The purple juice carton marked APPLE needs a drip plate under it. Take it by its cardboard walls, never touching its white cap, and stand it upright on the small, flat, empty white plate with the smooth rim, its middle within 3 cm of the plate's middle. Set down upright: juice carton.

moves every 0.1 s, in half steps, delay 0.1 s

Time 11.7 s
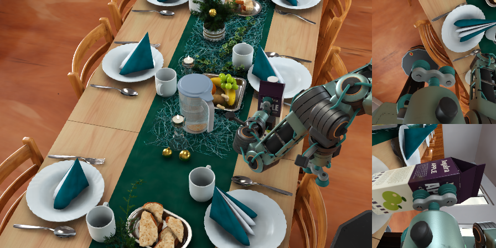C545 R564801566547510588495401514000e581741499 L576757457500600500449500586040e649690441

R502498500504502498500
R502504500510502499500
R502510500512502501500
R502514500512502501500
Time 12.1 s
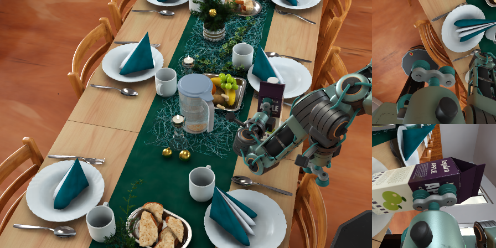C545 R564803566547506588496400508000e581746498 L576757457500600500449500586040e649690441

R499514492508502499500
R496514483
R494510481
R496508485
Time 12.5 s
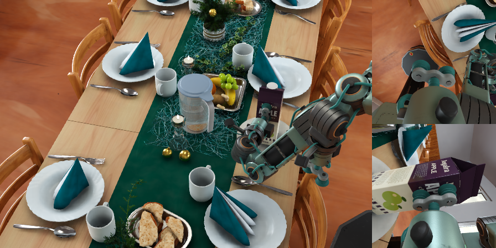C545 R563807563547503588497400505000e583753496 L576757457500600500449500586040e649690441

R499504492
R500504496
hold
hold
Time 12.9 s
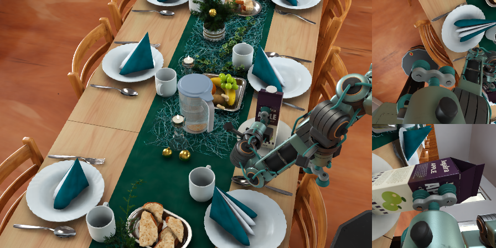C545 R563807561547501588497400503000e585757494 L577757457500600500449500586040e649690441

hold
R502504502496500502530
hold
hold
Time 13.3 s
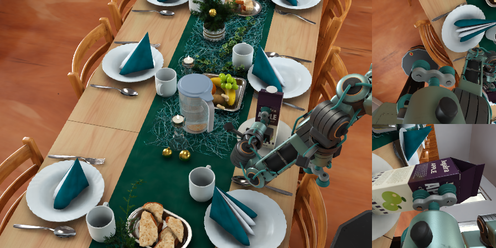C545 R563807561546502589497400504000e584756494 L577757457500600500449500586040e649690441

hold
hold
hold
R500500498
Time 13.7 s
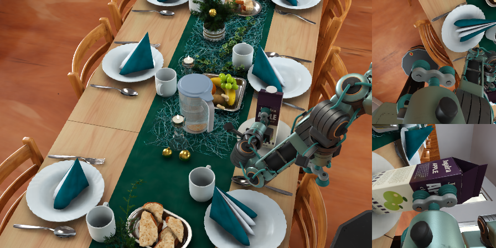C545 R563808562547503588497400505040e584756495 L576757457500600500449500586040e649690441

R498500498
R495498491
R490498481
R484494466496498503500
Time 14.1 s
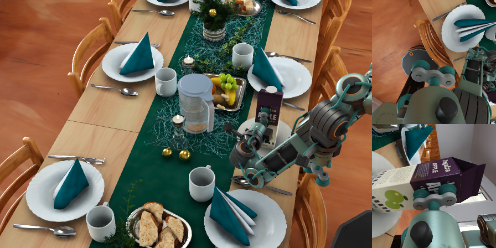C545 R562808560547503588497400505040e585756494 L576757457500600500449500586040e649690441

R478486451491494505500
R476476445487492507500
R479470443485492506500
R484470450485494506500
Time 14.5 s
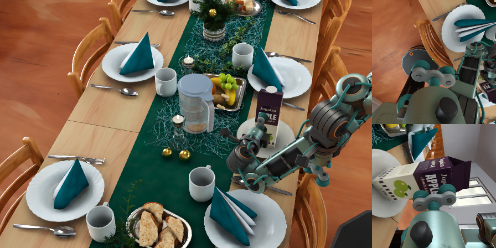C545 R557803549542513590501401513040e590753488 L576757457500600500449500586040e649690441

R488474462487494505500
R493482477491496505500
hold
hold
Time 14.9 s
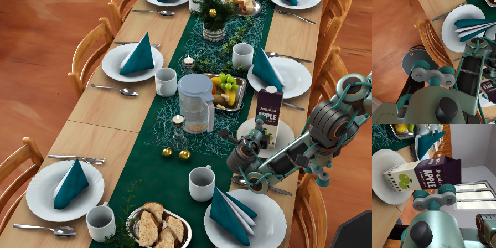C545 R555800543539520590504402520040e591746487 L577757457500600500449500586040e649690441

hold
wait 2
R498500500
R498502500
hold
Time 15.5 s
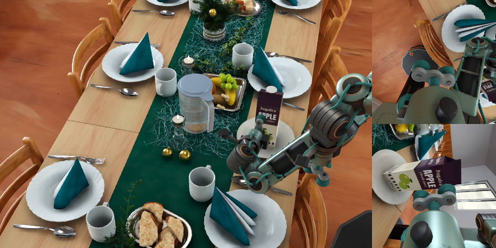C545 R555800543539520590504402520040e591747487 L577757457500600500449500586040e649690441

hold
hold
hold
hold
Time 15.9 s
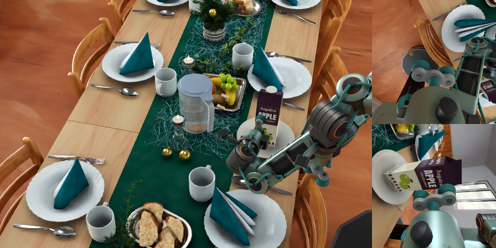C545 R555800543539520590504402520040e591747487 L576757457500600500449500586040e649690441

hold
hold
hold
hold
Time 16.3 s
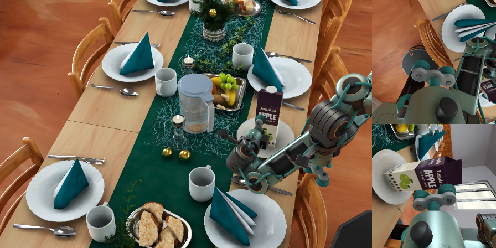C545 R555800543539520590504402520040e591747487 L576757457500600500449500586040e649690441

done
